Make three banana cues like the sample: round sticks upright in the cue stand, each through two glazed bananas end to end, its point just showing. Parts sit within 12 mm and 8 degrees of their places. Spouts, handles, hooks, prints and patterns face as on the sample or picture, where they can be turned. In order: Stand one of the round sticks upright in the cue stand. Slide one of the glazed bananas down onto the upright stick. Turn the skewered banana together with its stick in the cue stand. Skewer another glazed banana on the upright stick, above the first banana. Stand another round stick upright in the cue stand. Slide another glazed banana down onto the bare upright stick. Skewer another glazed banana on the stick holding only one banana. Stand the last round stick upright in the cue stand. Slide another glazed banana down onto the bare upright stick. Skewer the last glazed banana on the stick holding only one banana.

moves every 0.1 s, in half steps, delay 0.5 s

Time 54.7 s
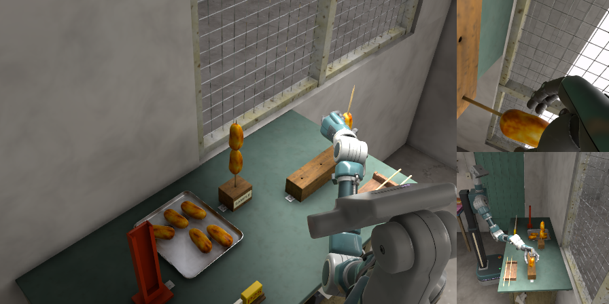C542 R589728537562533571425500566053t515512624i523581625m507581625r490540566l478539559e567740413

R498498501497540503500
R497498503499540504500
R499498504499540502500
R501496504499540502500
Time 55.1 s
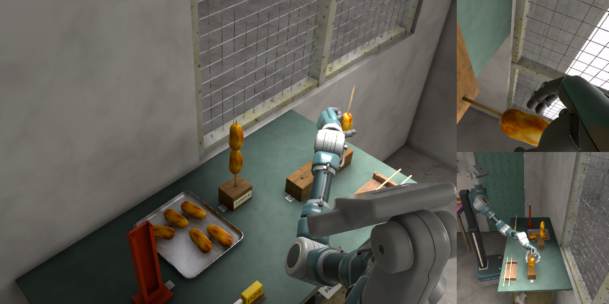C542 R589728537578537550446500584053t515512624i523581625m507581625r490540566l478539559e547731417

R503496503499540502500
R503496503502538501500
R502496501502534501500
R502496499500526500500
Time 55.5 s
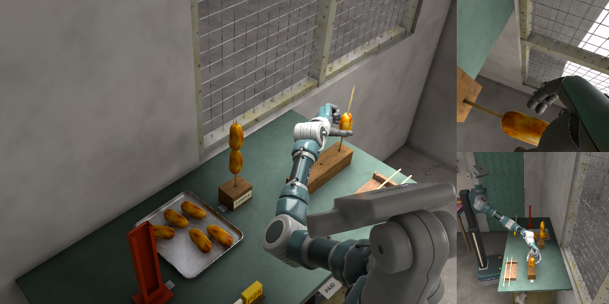C542 R589729537588541526471501596053t515512624i523581625m507581625r490540566l478539559e536719423

R501496498500518500500
R501498496500510500500
hold
hold
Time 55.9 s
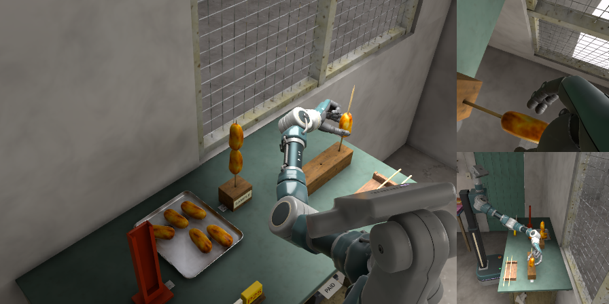C542 R589728538591542501499501600053t515512624i523581625m506581625r490540566l478539559e541712431

hold
hold
hold
R502500494
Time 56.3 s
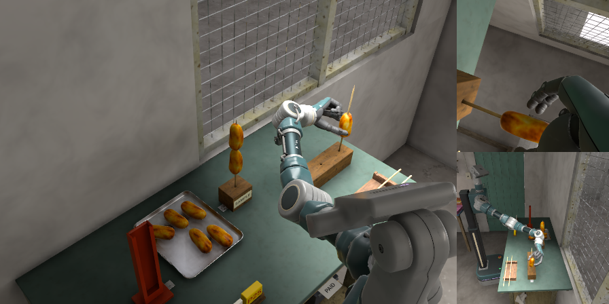C542 R589728538590541488513500599053t515512624i523581625m506581625r490540566l478539559e545706436

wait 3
Rt500506500i500495500m500495500
hold
Rm500495500
Rt500504500i500496500m500495500
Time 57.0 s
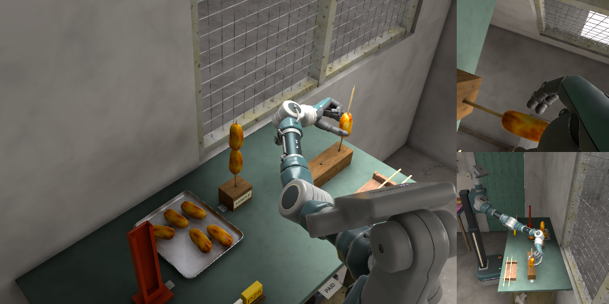C542 R589728538590542488513501599053t515512624i523581625m506581625r490540566l478539559e545706436

Rt500504500i500496500m500495500
Rt500504500i500496500m500495500
Rt500504500i500496500m500495500
Rt500504500i500496500m500495500
Rt500505500i500496500m500495500
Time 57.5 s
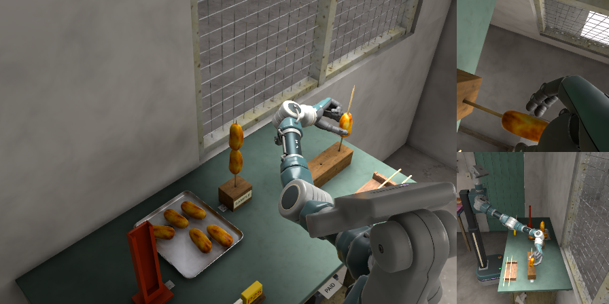C542 R589728538590542488513501599043t515518624i523576625m506576625r490540566l478539559e545706436

Rt500505500i500496500m500498500
Rt500499500i500496500m500501500
Ri500496500
Rt500505499i500499500m500497499
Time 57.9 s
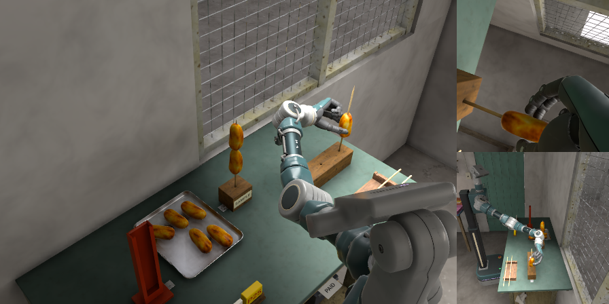C542 R589728538590542488513501599032t515522625i523571625m506570625r490540566l478539559e545706436

Rt501512498i500499500m500495499r500500498l501500499
Rt501516497i500497499m500493498r500500497l501500497
Rt501513497i499495498
Ri499493498m499492497r500500497l501500497
R500498494500494500500r500500497
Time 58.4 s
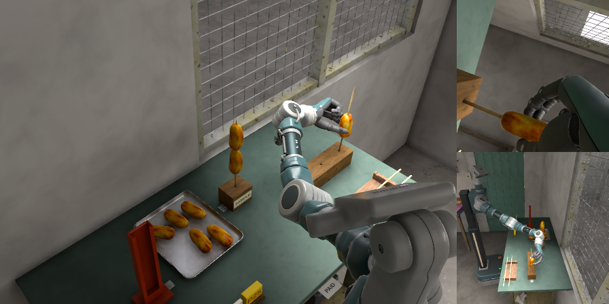C542 R589728538590542488513501599030t515523625i523566625m506569626r490540566l478539559e545706436

R498498493500486500500l500500498
R498498491500478500500m500493498r500500497l500500498
R499498489500470500500
R501498488500462500500r500501497l500501498e462534458
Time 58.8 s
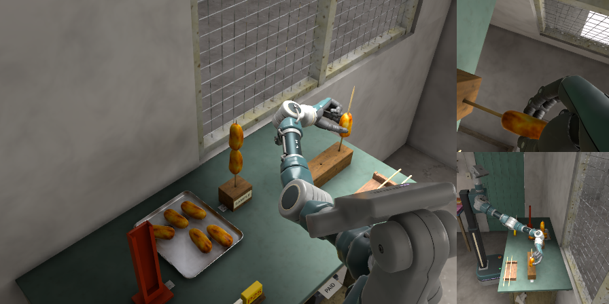C542 R589728538590542488513501599025t515527624i524567625m507568625r490540564l479539557e545706436

R501498488500458500500
R501498490500458500500
R501498490500460500500r499501498l500501499
R503498488500460500500
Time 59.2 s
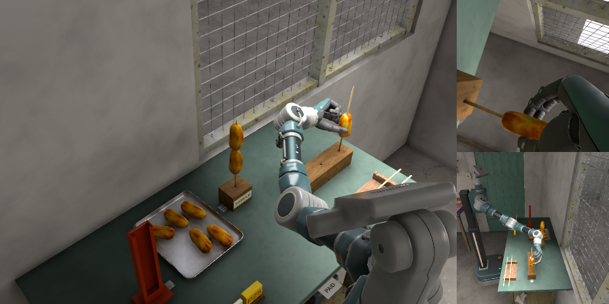C542 R589729538591542495505501600025t515527624i523566625m506567625r490540561l479539554e542710433

R505498489500460500500e527546478
R505498489500458500500r500502499l500501499e555562482
R505498491500458500500
R502498492500456500500
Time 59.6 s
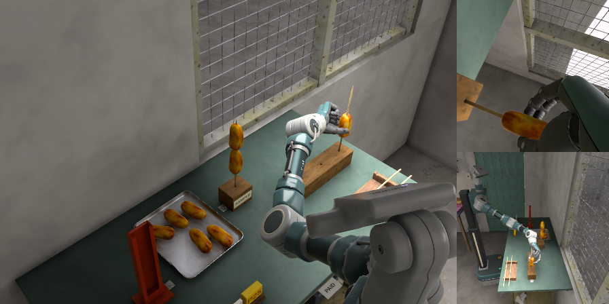C542 R588729537588542521477501597025t515527624i523566625m506567625r490541558l479540552e534716424

R504498493500456500500
R504498493500458500500
R506500493499458502500
R504500493499458502500e585518501
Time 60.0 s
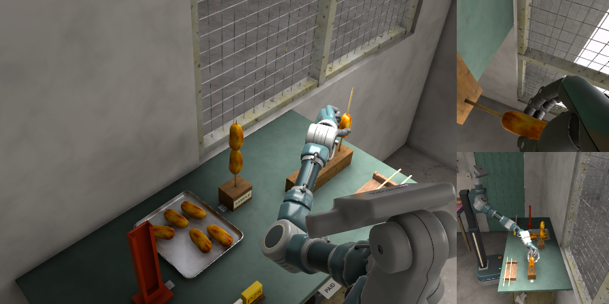C542 R589729536579542544451501587025t516527624i523566625m506567625r490542556l478541551e537724419

R506500493500458500500e582510504
R506500493500458500500t499511497e579502507
R508500494498456501500e578496511
R508500494498458501500e570488515
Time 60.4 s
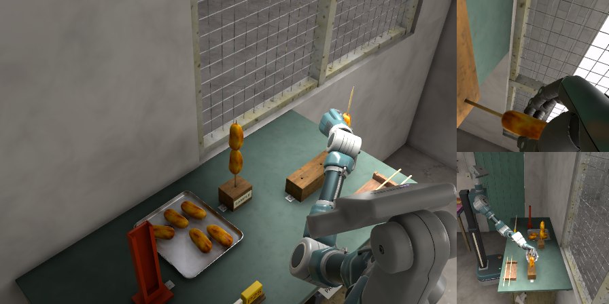C542 R589728536563541566428501569025t516527624i523566625m507567625r490543556l478542551e554735416

R507500496499458502500e564482518
R507500496500458500500
R509500496500458500500
R509500496500458500500
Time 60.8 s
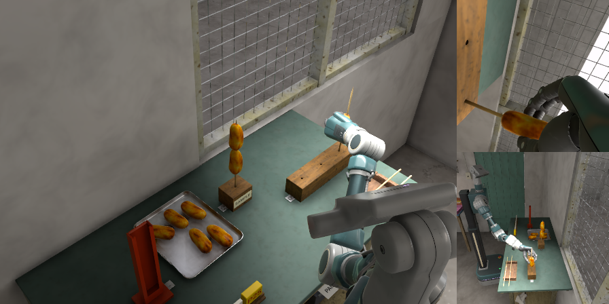C542 R589728536542541581411501545025t516527624i523566625m507567625r490543556l478542551e570738416

R507500498499458502500
R507498498498458499500
R509498498498458499500
R509498498500458500500
